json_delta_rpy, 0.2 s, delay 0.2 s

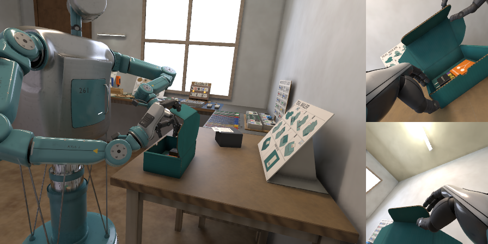R 534 -89 1012, 37 93 -10, 25 0 97, 30, tips 15 24 124, 21 70 125, 4 69 125. L 453 99 880, 23 -18 -96, -97 0 -23, 52, tips 15 -14 124, 21 -80 125, 4 -80 125. Base. Camera 746 -730 1152, -26 94 -23, 96 28 8

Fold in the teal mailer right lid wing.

{"right": {"grip": 0.33}, "left": {"grip": 0.56}}
